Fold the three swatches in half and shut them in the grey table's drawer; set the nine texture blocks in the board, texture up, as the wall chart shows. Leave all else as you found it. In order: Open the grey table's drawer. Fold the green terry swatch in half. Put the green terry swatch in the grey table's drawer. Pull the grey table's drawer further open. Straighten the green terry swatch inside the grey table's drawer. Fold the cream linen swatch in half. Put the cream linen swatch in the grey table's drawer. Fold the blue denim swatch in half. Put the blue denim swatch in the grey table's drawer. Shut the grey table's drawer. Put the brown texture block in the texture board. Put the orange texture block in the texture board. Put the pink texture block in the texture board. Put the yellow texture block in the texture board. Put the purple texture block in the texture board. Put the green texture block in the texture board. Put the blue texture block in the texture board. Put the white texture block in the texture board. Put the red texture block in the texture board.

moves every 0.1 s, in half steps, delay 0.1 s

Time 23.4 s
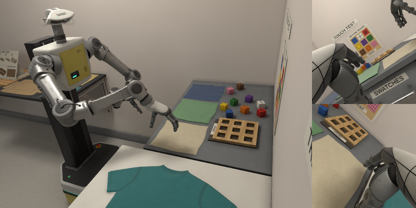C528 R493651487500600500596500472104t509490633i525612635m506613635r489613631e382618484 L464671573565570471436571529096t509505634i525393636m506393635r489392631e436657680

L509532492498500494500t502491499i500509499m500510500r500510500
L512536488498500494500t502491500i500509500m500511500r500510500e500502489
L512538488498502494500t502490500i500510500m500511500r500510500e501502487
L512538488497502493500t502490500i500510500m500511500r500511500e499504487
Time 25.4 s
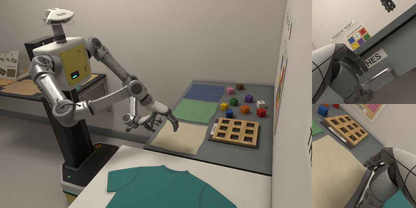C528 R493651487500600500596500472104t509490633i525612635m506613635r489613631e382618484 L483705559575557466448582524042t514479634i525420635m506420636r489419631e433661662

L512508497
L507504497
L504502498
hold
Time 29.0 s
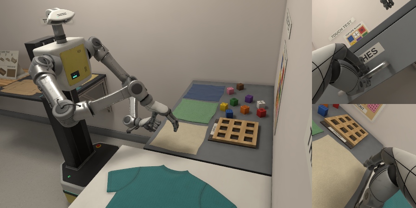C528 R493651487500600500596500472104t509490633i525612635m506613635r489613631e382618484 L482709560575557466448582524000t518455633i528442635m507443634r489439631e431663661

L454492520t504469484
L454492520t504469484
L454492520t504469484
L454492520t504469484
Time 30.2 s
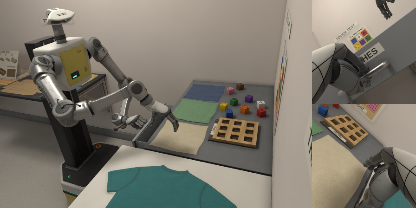C528 R493651487500600500596500472104t509490633i525612635m506613635r489613631e382618484 L459709570575557466448582524000t518455633i528442635m507443634r489439631e421669673

L454492520t504469484
L454492520t504469484
L456492519t504469484
L456492519t504469484
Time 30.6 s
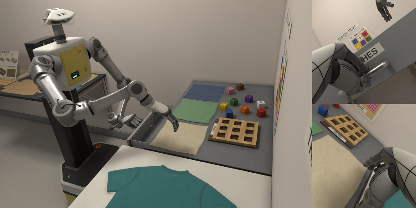C528 R493651487500600500596500472104t509490633i525612635m506613635r489613631e382618484 L452709574575557466448582524000t518455633i528442635m507443634r489439631e418670677

L460492517t504469484
L465492515t504469484
L471492513t504469484
L476492510t504469484
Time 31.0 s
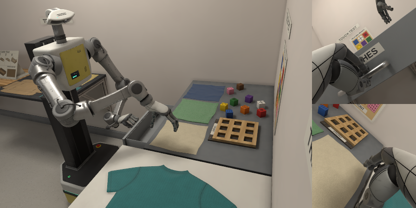C528 R493651487500600500596500472104t509490633i525612635m506613635r489613631e382618484 L445709577575557466448582524000t518455633i528442635m507443634r489439631e414672679

L482492508t504469484
L485492505t504469484
Lt504469484
Lt504469484
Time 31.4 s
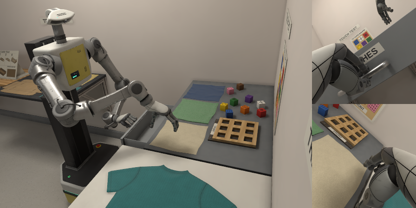C528 R493651487500600500596500472104t509490633i525612635m506613635r489613631e382618484 L442709578575557466448582524000t518455633i528442635m507443634r489439631e413672680

Lt504469484
Lt504469484
L489492505t504469484
L483492507t504469484
L482492508t504469484
L482492508t504469484
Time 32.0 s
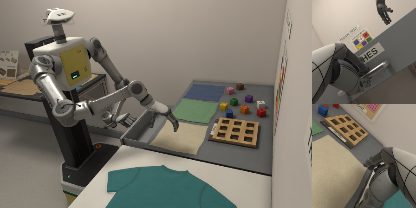C528 R493651487500600500596500472104t509490633i525612635m506613635r489613631e382618484 L441709578575557466448582524000t518455633i528442635m507443634r489439631e412672680

L481492506t504469484
L481492506t504469484
L482492508t504469484
L482492508t504469484
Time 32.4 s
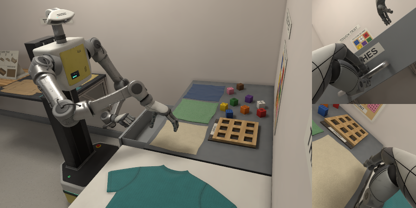C528 R493651487500600500596500472104t509490633i525612635m506613635r489613631e382618484 L439709579575557466448582524000t518455633i528442635m507443634r489439631e411673681

L482492508t504469484
L482492508t504469484
L482492508t504469484
L483492507t504469484
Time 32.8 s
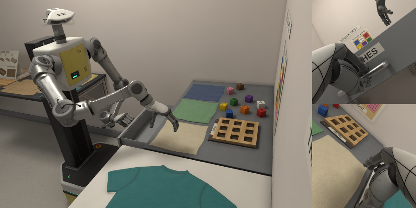C528 R493651487500600500596500472104t509490633i525612635m506613635r489613631e382618484 L437709580575557466448582524000t518455633i528442635m507443634r489439631e410673682

L485494506t504469484
L486494504t504469484
L486492504t504469484
Lt504469484
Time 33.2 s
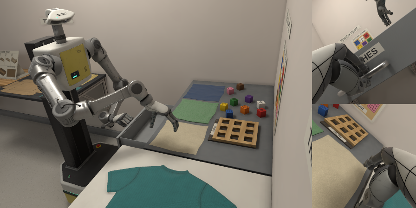C528 R493651487500600500596500472104t509490633i525612635m506613635r489613631e382618484 L436709581575557466448582524000t518455633i528442635m507443634r489439631e409673682

Lt504469484
Lt504469484
Lt504469484
Lt504469484
Lt503476489i495514494m499506497r500504499
L491492504t501491497i498505498m500502499r500501500
Lt500501500i501500500m500499500r500499500
L491492504i501500500
L491492504t500500499i500500499m500500499
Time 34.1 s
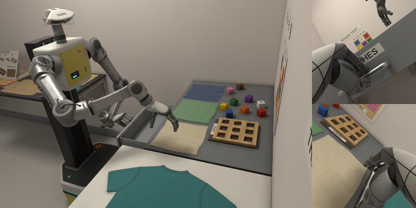C528 R493651487500600500596500472104t509490633i525612635m506613635r489613631e382618484 L435709581575557466448582524000t517457633i528440635m507442635r489438632e409673683

Lt500499499i499500499m500500499r500500499
L493494503t500501499i499499499m500499498r500498499
L493494503t499505500i499494500m500494499r500494499
L493494503t498511500i499490499m500490499r500490499
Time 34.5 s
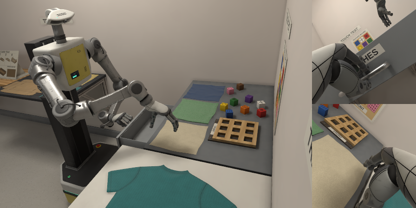C528 R493651487500600500596500472104t509490633i525612635m506613635r489613631e382618484 L435708581575557466448582524008t517461633i528437635m508437635r489435631e409673683

L494496502t498514500i498487499m499486499r500489500
Lt498513501i498489500m499488500r500490501
L496496502t499507501i498494501m499494501
Lr500498500
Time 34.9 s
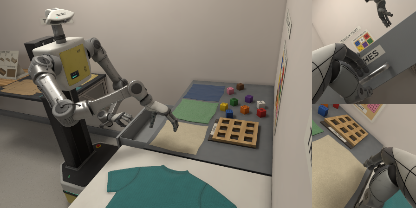C528 R493651487500600500596500472104t509490633i525612635m506613635r489613631e382618484 L434708581575557466448582524037t514476634i526423635m507422634r489422631e408673683

L497496503
L499498503
hold
hold
R499498507t500503501i500497501m500497500r500497500 L488490507
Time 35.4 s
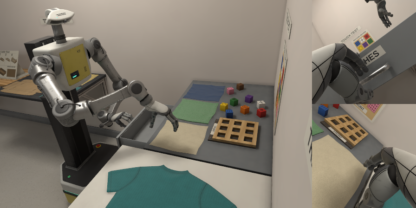C528 R493651487500600500596500472104t509490633i525612635m506613635r489613631e382618484 L433707582575557466448582524039t514477634i525422635m506422635r489421631e408673684

R498498512t501507501i500493501m500493500r500493500 L477480512e500498509
R497500519t501509500i500490500m500490500r500490500 L472464516501500502500e500498515
R499502522t502510500i500490499m500490500r500490500 L476452515502500506500e501496517
R499502527t502509500i500491499m500490500r500490500 L482436514504500509500e502494521
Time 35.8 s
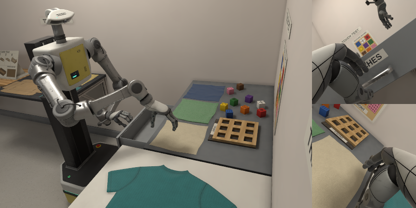C528 R493652490500600500596500472088t510499634i525602636m506604635r489604631e382619485 L429702584574558466447581524039t514477634i525422635m506422635r489421631e408673687

R500502530t502510500i500491500m500490500r500490500 L490422513505500511500e508492518
R499504533t502510500i500491500m500489500r500490500 L500414509506500513500e513492514
R499504533t502510500i500490500m500489500r500489500 L509412507506500515500e516492506
R498502531t501509500i500495500m500495500r500495500 L521416504507500517500e522490501
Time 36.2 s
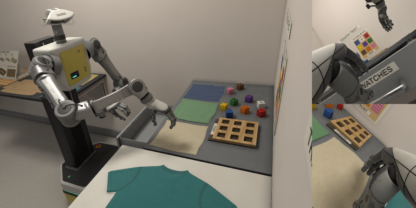C528 R493653495500600500596500472066t512510634i525592635m506592635r489592631e383621486 L427689586569565469441576527039t514477634i525422635m506422635r489421631e409672690

R498502531t501503500i500495500m500495500r500495500 L534422503509502520500e530488494
R501504532t500503500r500497500 L552430499511502521500e542482491
R501504532t500502500m500498500 L565436498512504523500e553476486
R499504533t501512498i500493499m500496499 L571440498513504525500e560472483
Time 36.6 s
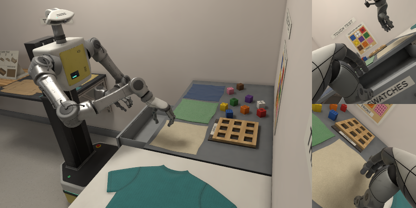C528 R493654501500600500596500472051t513517634i525584635m506584635r489585631e384622488 L434673586558577473431564533039t514477634i525422635m506422635r489421631e415669689

R498504531t499500500i500499500m500499500 L573440497513504525500e565468478
R498502531t500497500 L574444494513504525500e567462478
R498502531t499495501 L576452493512504523500e567456480
R499502533501500502500 L577466493511504521500e563456486
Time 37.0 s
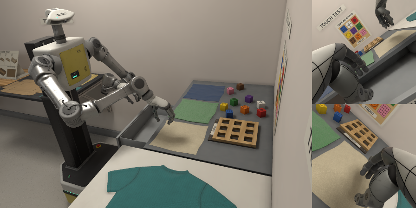C528 R493655509500600500596500472047t513519634i525582635m506582635r489584631e386624490 L451660585539590480420544542039t514477634i525422635m506422635r489421631e432660684

R499502533 L580476489510504518500e557456491
R500502530 L586488487509504516500e550456494
R498504531 L589496483508502514500e545458494
R498504531 L589500483508502514500e542460491
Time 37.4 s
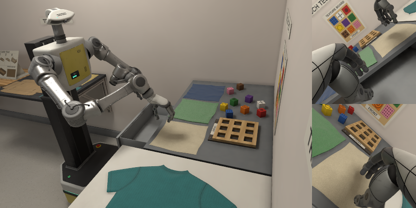C528 R494656514500600500596501472048t513519634i525583635m506582635r489584631e388625492 L466657584527595485417531547039t514477634i525422635m506422635r489421631e440653683

R498504531 L589502485507502512500e539460490
R498502531 L589502485506502513500e537460486
R498502531 L589502485506502513500
R500502530 L589502483507502512500
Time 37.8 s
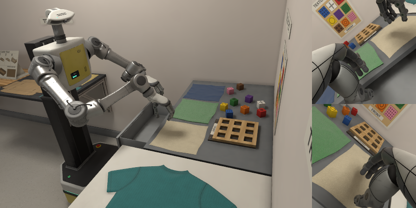C528 R494657522500600500596501472048t513519634i525583635m506582635r489584631e390627495 L487657580515598491415518550039t514477634i525422635m506422635r489421631e451642680

R498504531 L589504483507502512500
R497504529 L583504486507502512500
R498502525 L575502487507500510500
R498500520 L562502488505500507500
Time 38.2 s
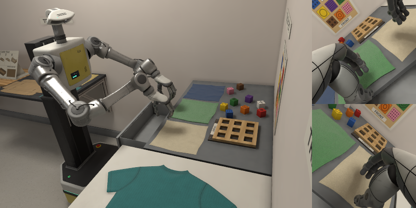C528 R494658527499600500596501472048t513519634i525583635m506582635r489584631e391629498 L502658577506600496415507553039t514477634i525422635m506422635r489421631e456636675

R499500518 L552502490502500506500
R497500514 L539502494502500506500
R498500510 L525502498
R498500505 L513500499502500499500
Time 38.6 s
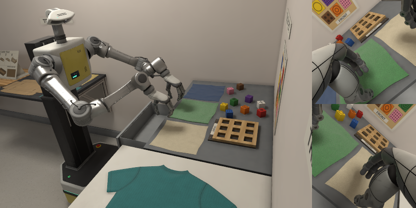C528 R494659531500600500596501472048t513519634i525583635m506582635r489584631e392629499 L513659575500600499416501554039t514477634i525422635m506422635r489421631e460631669

hold
hold
hold
hold
hold
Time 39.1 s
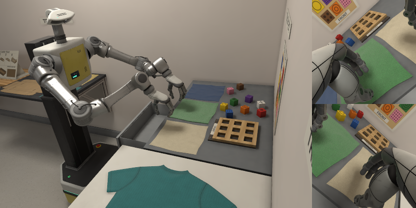C528 R494659531499600500596501472048t513519634i525583635m506582635r489584631e392630500 L515659575500600500416500554039t514477634i525422635m506422635r489421631e460630668

L496500500
hold
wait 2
B502503500
B509512499
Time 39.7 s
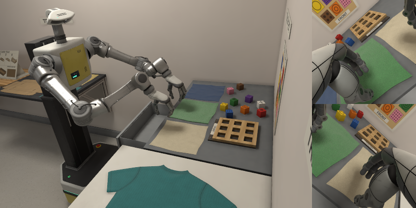C528 R494659531499600500596501472048t513519634i525583635m506582635r489584631e392630500 L515659575500600500416500554039t514477634i525422635m506422635r489421631e460631668

L501498502 B518525497
B526537496
B532545496
B534547496
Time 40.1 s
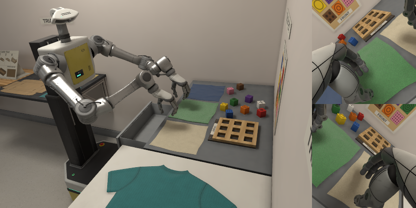C528 R502659535500600501596500471048t513519634i525583635m506582635r489584631e401630505 L524659579501600500416500554039t514477634i525422635m506422635r489421631e470630673

B531543496
B525536497
B518524498
R492494497 B508511499
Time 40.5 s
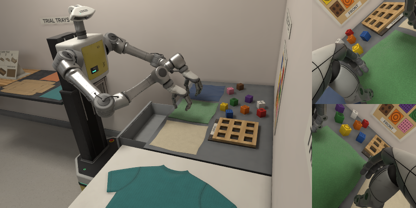C528 R522659546499600500595501470048t513519634i525583635m506583635r489584631e419630516 L544659589500600500416500555039t514477634i525422635m506422635r489421631e489630683

hold
hold
hold
hold
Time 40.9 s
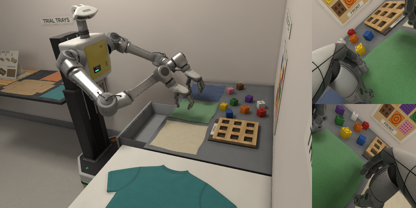C528 R523658547500600500595500470048t513519634i525583635m506583635r489584631e421630517 L545658590501600500417500555039t514477634i525422635m506422635r489421631e492630685

hold
hold
hold
hold
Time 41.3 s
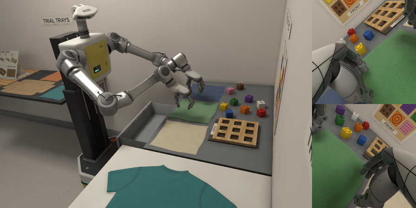C528 R524659547499600500595501470048t513519634i525583635m506583635r489584631e421629518 L546659590500600500417500555039t514477634i525422635m506422635r489421631e492630685

hold
hold
R504506500500502500500t500498500i500503500m500503500r500502500 L504506500t500503500i500497500m500497500r500497500
R509516500499504498500t499496500i500504500m500504500r500503500 L511516499t499506500i500494500m500493500r500493500
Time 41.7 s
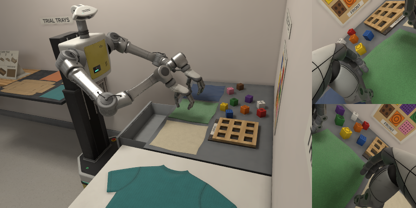C528 R524659547499600500595501469049t513518634i525583635m506583635r489584631e422630518 L546659590500600500417500555040t514478634i525421635m507421635r489421631e492630684

R516528501499506498500r500503500 L517526499499500498500t499508500i500492500m500492500r500492500
R522536501499506498500 L523534496
R522538501498506496500 L523540496
R520540500498506496500 L519540498499500498500
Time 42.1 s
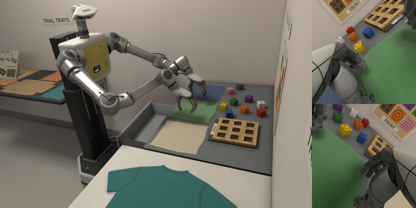C528 R528665547500600500594500466056t513515634i525586635m506586635r489587631e423631521 L550665589501600500417501555055t513485634i525414635m507413635r489413631e492632683

R512538501 L511536499
R503532501499502498500 L504532500
R498524501 L500524500
R498518501 L498516501
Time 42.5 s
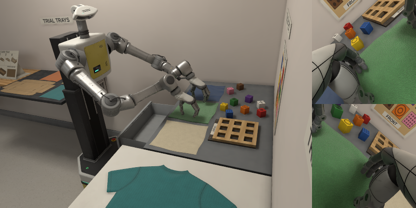C528 R531673547501600499593498463056t513515634i525586635m506586635r489587631e424634524 L553673589501600499417501555056t513485634i525413635m507413635r489413631e490634682

L498508501
hold
hold
hold
hold
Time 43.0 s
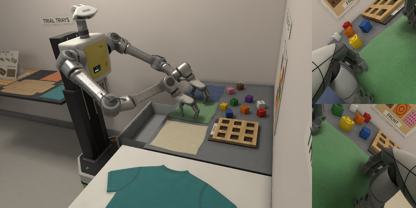C528 R531675547502600499593498463056t513515634i525586635m506586635r489587631e423636525 L553675589501600499417501555056t513485634i525413635m507413635r489413631e489636682

hold
L498496501
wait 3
R498500501
L497502499
R498502501 L497506499
L498506501
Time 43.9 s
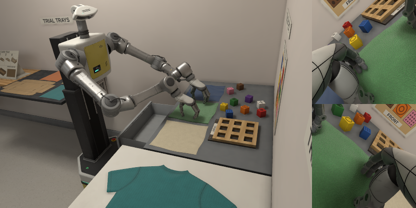C528 R531675547502600499593498463056t513515634i525586635m506586635r489587631e423636525 L553676589501600499417502555056t513485634i525413635m507413635r489413631e489636682

R497500499 L498506501
R497500499 L498506501
R498502501 L498506501
L498504501
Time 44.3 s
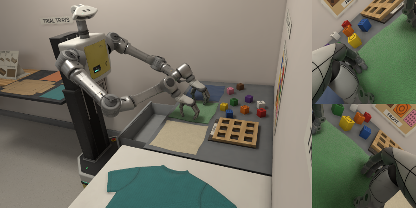C528 R531676547502600499593498463056t513515634i525586635m506586635r489587631e423636525 L553677589501600499417502555056t513485634i525413635m507413635r489413631e489636682

R498500501 L498504501
R497500499 L498504501
R497502499
L498504501t500499500
R498502501
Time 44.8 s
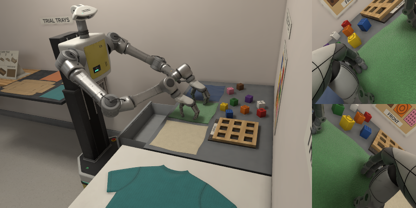C528 R531677547502600499593498463056t513515634i525586635m506586635r489587631e423636526 L553678589501600499417502555056t513485634i525413635m507413635r489413631e489637681

R498502501 L498506501
R500502500
R500502500 L498504501
hold
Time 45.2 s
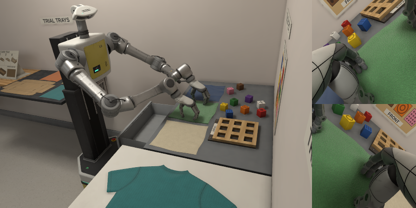C528 R531677547502600499593498463056t513515634i525586635m506586635r489587631e423637526 L553678589501600499417502555056t513486634i525413635m507413635r489413631e489637681

hold
hold
Rt501505500i500497500m500497500r500496500 Lt501496500i500503500m500503500r500503500
R498504501t501506500i500495500m500495500r500495500 Lt501495500i500505500m500505500r500505500
Rr500495500 Lr500505500
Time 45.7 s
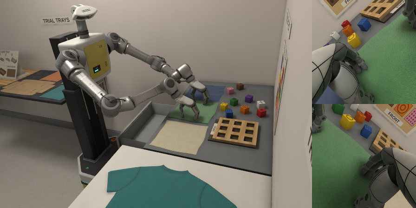C528 R531677547502600499593498463053t513516634i525585635m506585635r489585631e423637526 L553678589501600499417501555055t513486634i525414635m507414635r489414631e489637681

Rt501505500i500495500m500495500r500495500 Li500505500m500505500r500505500
Ri500495500m500495500r500495500 L498506501t501495500i500505500m500505500r500505500
R500504500t501506500i500495500m500495500r500495500 Li500505500m500505500r500505500
Ri500495500m500495500r500495500 Li500506500m500505500r500505500
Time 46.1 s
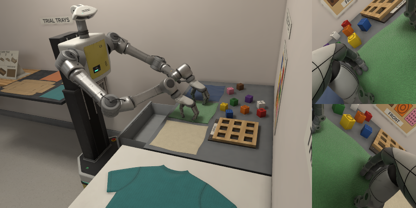C528 R531678547501600499593498463047t513517635i525580635m506580635r489578631e423637526 L553678589501600499417502555051t513485634i525419636m507419635r489421631e489637681

Rt500502500i500495500m500495500r500495500 Lt501494500i500506500m500505500r500505500
Ri500494500m500494500r500495500 Li500506500m500505500r500505500
Ri500494500m500494500r500495500 Lt500498500i500507500m500506500r500505500
Ri500494499m500494499r500495500 Li499508500m500506500r500505500
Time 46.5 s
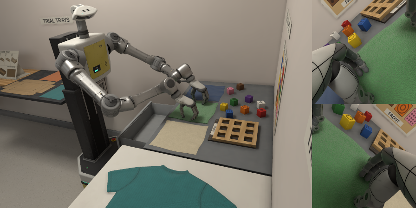C528 R531678547502600499593498463044t513516635i525576636m506576636r489572631e423637526 L553677589501600499417502555047t513485634i525423636m507422636r489428631e489637681

Ri500493499m500493499r500495500 L496504502i499508499m500506499r500505500
Rm500493499r500495500 Lm500507499r500505500
Ri500495500r500495500 L496506502i500504499m500507499r500505500
Ri500495500m500495500r500495500 Lm500506500r500505500
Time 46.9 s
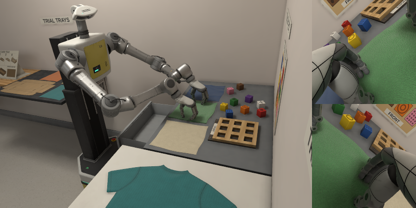C528 R531678547501600499593498463038t513516635i525570635m507569635r489565631e423637526 L553677589502600499417502555041t513485634i525428636m507428636r489434631e489637681

Ri500495500m500495500r500495500 Lm500506500r500505500
Ri499493500m500494500r500495500 Lm500506500r500505500
Ri499493499m500494499r500494500 L496504502t501488499i499506499m499504498r500499500
R496506500i499492499m500493499r500494500 Lt503473495i498514496m499508496
